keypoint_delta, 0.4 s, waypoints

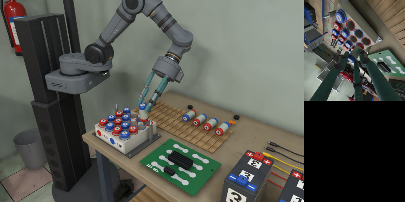R -26 430 778, -49 75 -45, 53 67 52, 38. Base. Camera 563, 0 46 89, 100 0 0

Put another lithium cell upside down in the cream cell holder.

R497529493494481492478476476 B500500500
